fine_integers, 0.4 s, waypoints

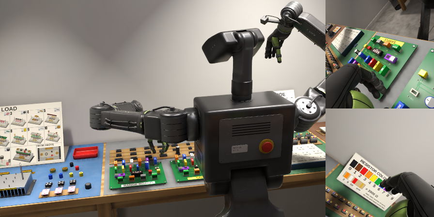R 424 -284 469, 0 0 -100, 100 0 0, 96, tips 15 -12 123, 21 106 124, 4 106 125, -13 107 122, -28 104 102. L 452 232 72, -2 -3 -100, 40 92 -3, 23, tips 15 -28 125, 24 -66 125, 6 -66 125, -10 -41 65, -22 -40 59. Base. Camera -997 371 753, 94 -11 -31, -13 -99 -5
42397,-28358,46933,-22169,-22208,-17,9600,1497,-1204,12307,2110,10564,12424,396,10633,12532,-1254,10668,12163,-2814,10436,10223,45224,23201,7211,-6364,-30661,442,2289,1538,-2793,12467,2357,-6569,12546,636,-6593,12494,-964,-4111,6496,-2166,-3952,5944,0,0,0

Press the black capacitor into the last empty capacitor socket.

42413,-28374,46915,-22173,-22212,-5,9600,1492,-1200,12307,2112,10562,12425,393,10631,12533,-1256,10666,12164,-2816,10434,10224,48059,19859,7112,3728,-31317,516,2308,1544,-2797,12471,2358,-6562,12547,633,-6581,12493,-965,-4010,6539,-2082,-3872,5990,-2,-8,-1
